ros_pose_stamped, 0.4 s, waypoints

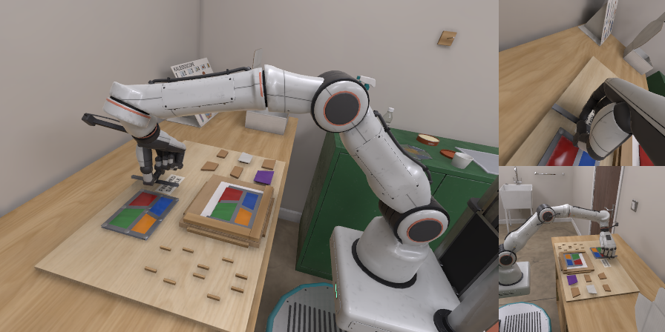R 751 2 37, 0 10 -100, 5 -99 -10, 0, tips 25 55 154, 26 78 156, 9 63 92, -15 60 82, -31 58 74. Base. Camera 391 541 484, 13 -85 -51, -97 -22 12
pose: {position: {x: 0.7509, y: 0.0017, z: 0.0370}, orientation: {x: -0.998, y: -0.027, z: -0.003, w: 0.049}}
gripper: {position: 0.0000}
thumb: {thumb_x: 0.0246, thumb_y: 0.0550, thumb_z: 0.1544}
index: {index_x: 0.0261, index_y: 0.0778, index_z: 0.1562}
middle: {middle_x: 0.0095, middle_y: 0.0635, middle_z: 0.0916}
ring: {ring_x: -0.0147, ring_y: 0.0600, ring_z: 0.0817}
little: {little_x: -0.0309, little_y: 0.0583, little_z: 0.0738}
base: {forward: 0.0000, left: 0.0000, turn_left: 0.000}

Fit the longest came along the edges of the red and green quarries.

pose: {position: {x: 0.7282, y: 0.0024, z: 0.0556}, orientation: {x: -0.986, y: -0.163, z: 0.002, w: 0.047}}
thumb: {thumb_x: 0.0247, thumb_y: 0.0574, thumb_z: 0.1529}
index: {index_x: 0.0262, index_y: 0.0750, index_z: 0.1549}
middle: {middle_x: 0.0094, middle_y: 0.0629, middle_z: 0.0920}
ring: {ring_x: -0.0149, ring_y: 0.0599, ring_z: 0.0818}
little: {little_x: -0.0301, little_y: 0.0580, little_z: 0.0742}
base: {forward: 0.0000, left: -0.0001, turn_left: 0.000}
